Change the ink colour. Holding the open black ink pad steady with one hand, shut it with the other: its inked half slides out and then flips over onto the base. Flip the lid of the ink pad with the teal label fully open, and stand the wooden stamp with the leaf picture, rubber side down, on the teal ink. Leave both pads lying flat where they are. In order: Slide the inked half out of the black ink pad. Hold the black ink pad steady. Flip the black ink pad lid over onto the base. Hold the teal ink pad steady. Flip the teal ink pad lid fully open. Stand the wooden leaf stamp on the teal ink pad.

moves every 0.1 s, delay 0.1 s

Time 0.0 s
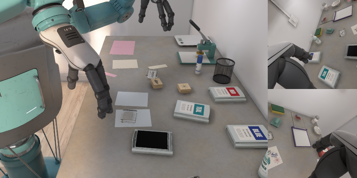C533 R478566346500600500569500428096t515488623i521606624m504606625e404539322 L516562448500600500430500572096t515512623i521394624m504394625e485566513

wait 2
R501501501501501499500
R502503502504503499500
R504505502506506498500
R505506503509508497500e502503500
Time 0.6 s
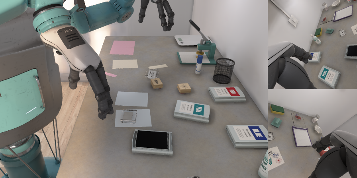C533 R479567347502600505566502425096t515488623i521606624m504606625e404540322 L516562448500600500430500572096t515512623i521394624m504394625e485566513

R507507505511510496500e500503499
R508509505514513495500e502505499
R509510506516516495500e503508499
R510512505518519495500e503508499
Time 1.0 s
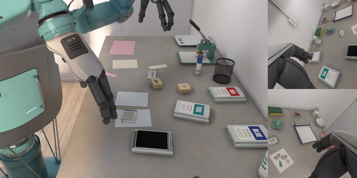C533 R483571349511597523552514416096t515488623i521606624m504606625e405542322 L516562448500600500430500572096t515512623i521394624m504394625e485567513

R511511506520521495500e503509499
R512513507521523495500e503510499
R514514506523526496500e503512499
R514514505525529496500e504513499
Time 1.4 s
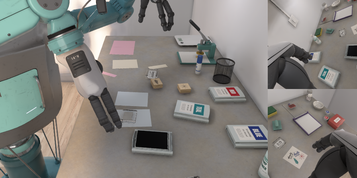C533 R488576353529585545524539411096t515488623i521606624m504606625e406546322 L517562448500600500430500572096t515512623i521394624m504394625e485566513

R513515505527531497500e503513498
R513516504528533499500e504514499
R514517502528536501500e504515500
R513518502529538503500e504515500
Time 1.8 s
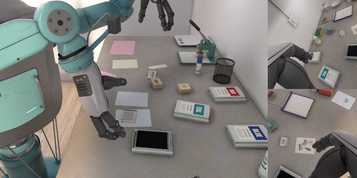C533 R495581355555564554485571431096t515488623i521606624m504606625e408552321 L516562448500600500430500572096t515512623i521394624m504394625e485566513

R511519501530539505500e504515500
R510520500530540507500e503516500
R509521500530541509500e503516501
R508522500530541511500e503516501
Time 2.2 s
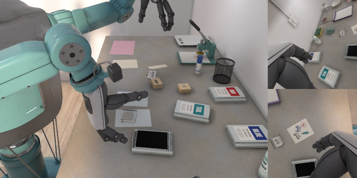C533 R501589355578549539452587487096t515488623i521606624m504606625e409559321 L516562448500600500430500572096t515512623i521394624m504394625e485566513

R506523500530541513500e502516501
R504524500530541515500e502516501
R503523502530540517500e502516502
R502522503530539518500e502516502
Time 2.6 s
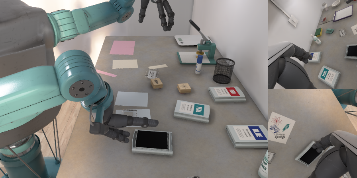C533 R503599354583555513448566554096t515488623i521606624m504606625e410566322 L516562448500600500430500572096t515512623i521394624m504394625e485566513

R501522504529537519500e501515502
R500521505528536520500
R500519506527534520500
R500518506526532520500
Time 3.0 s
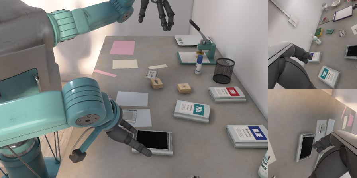C533 R503609356567575499475523594096t515488623i521606624m504606625e411572323 L516562448500600500430500572096t515512623i521394624m504394625e485566513

R500516506525529520500
R500514507524527520500
R500512507522525519500
R500510506520523517500
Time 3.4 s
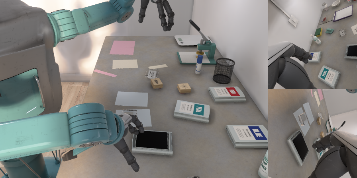C533 R502615359543590506514487598096t515488623i521606624m504606625e411577325 L516562448500600500430500572096t515512623i521394624m504394625e485566513

R501508505518520515500
R501508504516517514500
R502506504515515512500
R501505504512512510500
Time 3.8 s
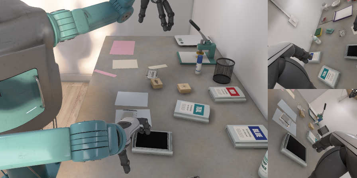C533 R502619361527594519543470585096t515488623i521606624m504606625e411581325 L516562448500600500430500572096t515512623i521394624m504394625e485566513

R501503502509509508500
R501502502507507506500
R501501501505505504500
R500501500
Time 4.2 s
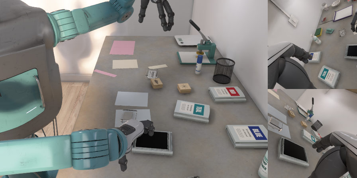C533 R502620362520594527555466576096t515488623i521606624m504606625e411582326 L516562448500600500430500572096t515512623i521394624m504394625e485566513

hold
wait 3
L501501499
L501502499500501501500
L502503499
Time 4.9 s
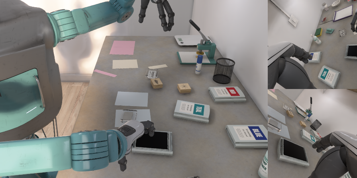C533 R502620362520594528556466576096t515488623i521606624m504606625e411582326 L517562448500600500431500572096t515512623i521394624m504394625e485566513

L502504499499501501500e502504499
L503505498499501501500e502506499
L504505498499502501500e502505499
L504507497499502502500e501504499
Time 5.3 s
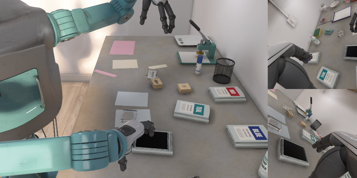C533 R502620362520594528556466576096t515488623i521606624m504606625e411582326 L518564447498600499432500574096t515512623i521394624m504394625e485568512

L504508497499502502500e501504500
Re499500500 L505509496499503502500e502506498
L505509495498503502500e502507496
L505510494498503503500e502507497
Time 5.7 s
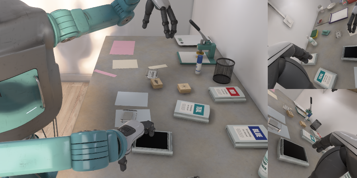C533 R502620362520594528556466576096t515488623i521606624m504606625e411582325 L519567446495600498435499576096t515512623i521394624m504394625e486570512

Re500501500 L506512493498504503500e503508497
L506512492498505503500e503508496
R500500501 L506513492498505503500e503509496
L506514490498505503500e504509495
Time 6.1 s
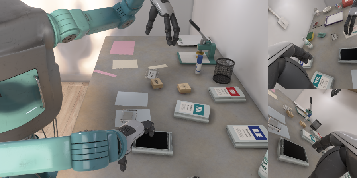C533 R502620362520594528556466576096t515488623i521606624m504606625e411583326 L522573442490599495440498580096t515512623i521394624m504394625e487574510

L506515488498505503500e505509494
L506515487498505502500e505509494
L505516486498506502500e505509494
L505516485498507502500e506509492
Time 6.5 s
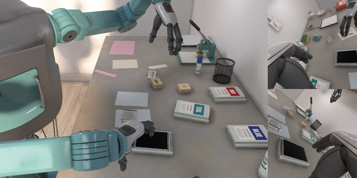C533 R502620362520594528556466576096t515488623i521606624m504606625e411583326 L524579437486599493447498585096t515512623i521394624m504394625e490577507

L505516484498507502500e507508491
L504516482498507502500e507508491
L503518481498507502500e508509489
L503517479498508502500e508508489
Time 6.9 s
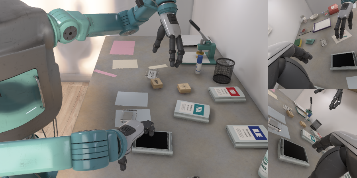C533 R502620362520594528556466576096t515488623i521606624m504606625e411583326 L526586429482598493456499590096t515512623i521394624m504394625e493580503

L502517479499508501500e508506489
L501517479499508501500e509505487
L501517478499508500500e509507486
L501516477500509500500e509504487
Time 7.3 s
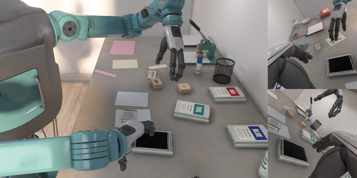C533 R502620362520594528556466576096t515488623i521606624m504606625e411583326 L526593421479598494468499595096t515512623i521394624m504394625e497582498

L500516478500509499500e510501486
L499515478500508499500
L499516479501508499500e509500486
L500515480501508498500e508498487
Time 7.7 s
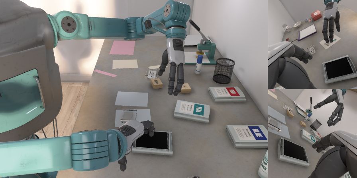C533 R502620362520594528556466576096t515488623i521606624m504606625e411583326 L526600411480598498480498598096t515512623i521394624m504394625e501583492

L499514481501508497500e508496488
L500514482502508497500e508494489
L501514484502507497500e508493488
L501513486503507497500e506493491
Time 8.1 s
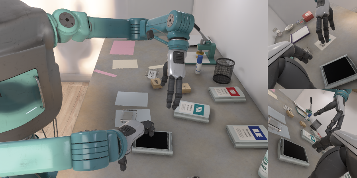C533 R502620362520594528556466576096t515488623i521606624m504606625e411583326 L527606404484599503491496600096t515512623i521394624m504394625e504581487

L501512488503506496500e506492491
L502512490503506496500e506490491
L503512491503506496500e505491492
L504510494503505495500e504490494
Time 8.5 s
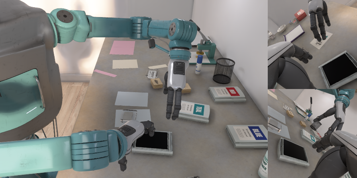C533 R502620362520594528556466576096t515488623i521606624m504606625e411583326 L528611400490599509500491600096t515512623i521394624m504394625e507577483

L505510495503505495500e504491494
L506509497504504495500e504490494
L506509498504504496500e503489495
L506507500503504496500e502490496
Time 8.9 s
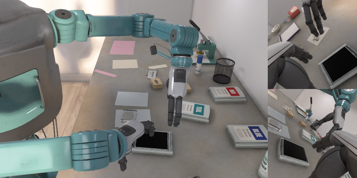C533 R502620362520594528556466576096t515488623i521606624m504606625e411583326 L530615398497599515506485599096t515512623i521394624m504394625e508573480

L507507501503503496500e502491496
L507507501503503495500e502493496
L507506502503502496500e502493496
L507504503503502496500e501492498
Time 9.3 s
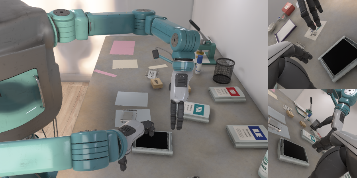C533 R502620362520594528556466576096t515488623i521606624m504606625e411583326 L533618399504598519509481598096t515512623i521394624m504394625e509569479

L507503503503502496500e501491498
L506503503503502497500e501493498
L506503503502501498500e501494498
L505503503502501498500e500495500
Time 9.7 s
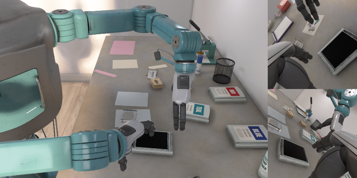C533 R502620362520594528556466576096t515488623i521606624m504606625e411583326 L536619401509597523510476597096t515512623i521394624m504394625e510566478

L504502503501501498500e500496500
L503501503501500498500e500497500
L503501502501500499500e500498500
hold
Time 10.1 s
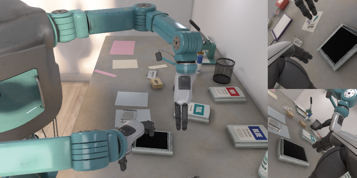C533 R502620362520594528556466576096t515488623i521606624m504606625e411583326 L538620402511596524510474596096t515512623i521394624m504394625e509565478

hold
hold
hold
Rt502501500i500502499
Rt527518502i501506497m500506499
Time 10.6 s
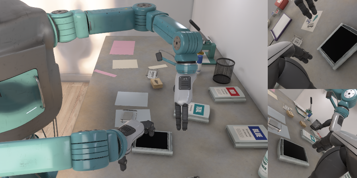C533 R502620362520594528556466576096t516488623i521606624m504606625e411583326 L538620402511596525511474596096t515512623i521394624m504394625e510565478

Rt554548492i503523487m500519496
Rt557576473i505533478m500534487
Rt527590455i505534474m500534484
Rt491575457i503523480m500527482
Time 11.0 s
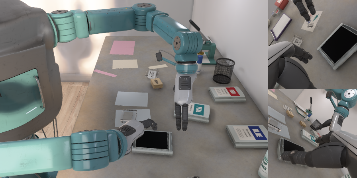C533 R502620362520594528556466576062t579558602i525633608m504638615e411583326 L538620402511596525511474596096t515512623i521394624m504394625e510565478

Rt478546471i501510490
Rt487517489i500501499
Rt492501503i501493507m500485512
Rt493491513i502487512m501435522
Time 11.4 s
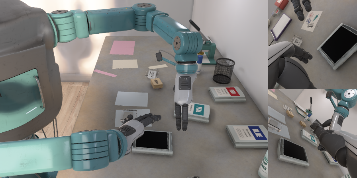C533 R502620362520594528556466576028t560601575i526641601m504649606e411583326 L538620402511596525511474596096t515512623i521394624m504394625e510565478

Rt485484517i502474519m501396492
Rt478482514i502480514m501408448
Rt480485508
Rt487493503i500490505m500490465
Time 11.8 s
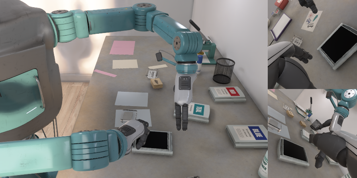C533 R502620362520594528556466576000t541585593i529618618m505542587e411583326 L538620402511596525511474596096t515512623i521394624m504394625e510565478

Rt495496500
Rt499497501m500501495
hold
Rt500498501i500499500 Li499500500m500513500
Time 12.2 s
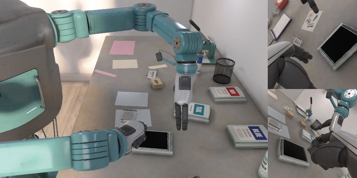C533 R502620362520594528556466576000t533579594i529610622m505540565e411583326 L538620402511596525511474596096t515512623i521394624m504394625e510565478

Li496500500m500539491
Li495500500m501557468
Li495500500m502548453
Lm502524459
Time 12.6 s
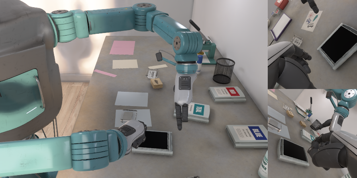C533 R502620362520594528556466576000t533578595i528610622m505540564e411583326 L538620402511596525511474596075t515512623i516395624m505450597e510565478

hold
hold
hold
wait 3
R500518504e501502502 L500508497t500498501i500501501
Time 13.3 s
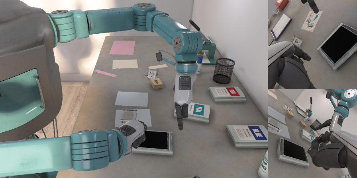C533 R502620362520594528556466576000t533578595i528610622m505540564e411583326 L538620402511596525511474596072t515512623i515395624m506456575e510565478

R500537507e502511507 L499516494500500499500
R500546507 L499520492
R500543505 L499518493
R500527502 L499511496
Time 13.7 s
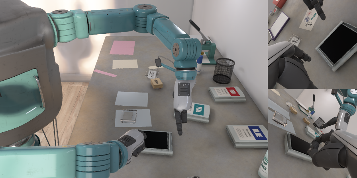C533 R502634365520594528556466576000t533578595i528610622m505540564e411589330 L538626399512596525510474596069t515510624i515398625m506456575e510567475

R500510500
hold
hold
hold
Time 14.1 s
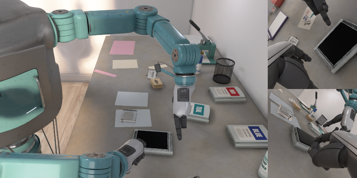C533 R502639365520594528556466576000t533578595i528610622m505540564e412591331 L538628399512596525510474596068t515510624i515398625m506456575e510567475

R501507502 L499508500
R501513504 L498515500
R500514504 L497516501
R500510501 L497512501
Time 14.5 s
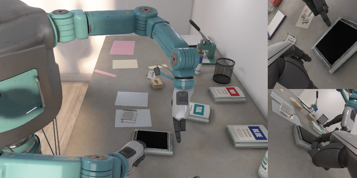C533 R502643366520594528556466576000t533578595i528610622m505540564e412592333 L537633399512596525511474596068t515510624i515398625m506456575e510569475

R500509499 L497508501
R500508499 L497505500
R500507499 L498503500
L499501500
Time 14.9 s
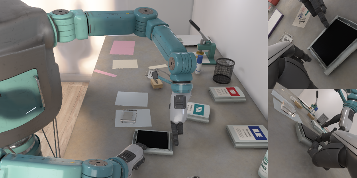C533 R502645366521593529555464575000t533578595i529614620m505540564e413594335 L536635399512596525510474596068t515510624i515398625m506456575e510569475

Ri500494502
hold
Ri499493503
Ri499492503 L498500500
L494500501
Ri499490503 L490500502
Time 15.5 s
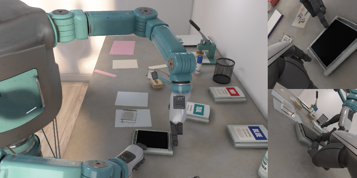C533 R502645366521593529555464575000t533578595i529614620m505540564e413594335 L535635399512596525510474596068t515510624i515398625m506456575e510569476

Ri499490504 L487500502
L483501502
Ri498490504 L475501503
Ri497489504 L468501503i503497500
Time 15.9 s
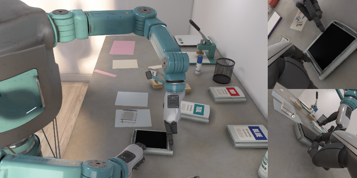C533 R502645366521593530555464575000t533578595i531612620m505540564e413594335 L529635400513596524510474596068t515510624i513398625m506456575e509569479

L464501504i504497500
Ri496489504 L464501504
Ri496489504 L465501503i505497500
Ri496488503 L470501503
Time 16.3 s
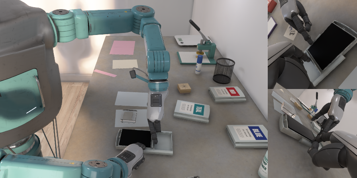C533 R502645366521593530555463575000t533578595i531612621m505540564e413594335 L515635402513596524509474596069t515510624i513397624m506456575e507569483

Ri496489503 L475502503i505497500
R501507498497501501500i494489503 L479502502i506496499
R501505500i497493502 L485502501e500498499
Ri497494502 L492498501e500497499
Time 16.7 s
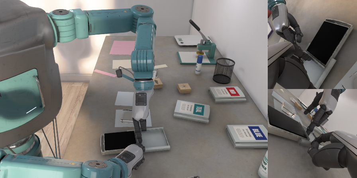C533 R502645366521593530554463575000t533578595i528607622m505540564e413594335 L505635402512596524510475596069t515510624i517395624m506456575e507569484

L498492501e500496499
Ri498495502 L493490496499500502500i501496499
Ri498495502 L479491489495500505500
Ri499495502 L467494485493499507500i498497499
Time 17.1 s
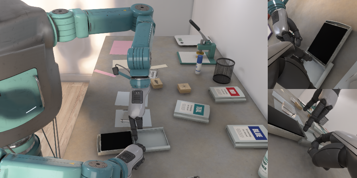C533 R502645366521593530555464575000t533578595i527608622m505540564e413594335 L502632401511597523510476597069t515510624i519397625m506456575e507568484

Ri499495501 L463496486492499507500i497500500
L462497488492499507500
Ri500495501 L461499493492499507500i498501500
L465507498491499507500
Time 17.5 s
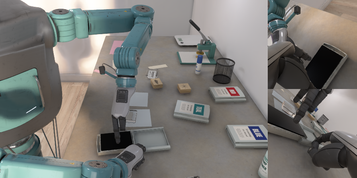C533 R502645366521593529555464575000t533578595i528609621m505540564e413594335 L486630396501599512511488599069t515510624i516396624m506456575e507570483

L474519502491500507500
L484524503493500506500
Ri500495502 L493521502
L498515500
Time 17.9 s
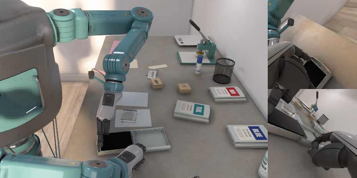C533 R502645366521593529555464575000t533578595i528609621m505540564e413593335 L475637396492600501511500599069t515510624i515396624m506456575e506573486

L500511500
Ri500495502 L502510501i501503501
L502506501
Li500505502
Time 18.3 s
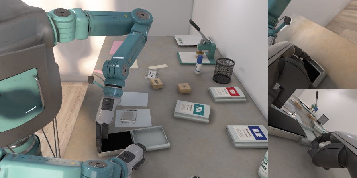C533 R502645366521593529555464575000t533578595i529610621m505540564e413593335 L475640395492600499511502599071t515510624i515393623m506456575e506574486

Li500506502
Li500506502
L501503501i500507502
Ri499494502 L501497501
L501490500503498500500i500508503
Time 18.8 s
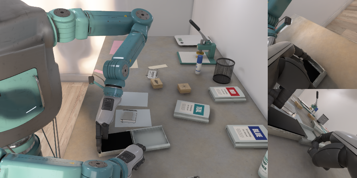C533 R502645366521593529555464575000t533578595i529610621m505540564e413594335 L475640395492600499511502599070t515510624i515394623m506456575e506574486

L501486492502492500500e505496490
Ri500493502 L500488483501485500500e509498480
L499498479501481500500i500499500
L498509481501481500500i500496499
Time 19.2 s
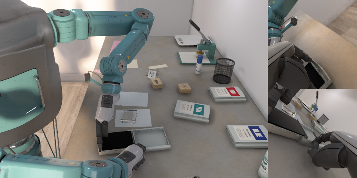C533 R502645366521593529555464575000t533578595i529610621m505540564e413594335 L475635391491600499496500600067t515510624i515401626m506456575e509574479

L498513489500488500500i500496499
Ri500494502 L500511495i500497499
L501509500
L500507500
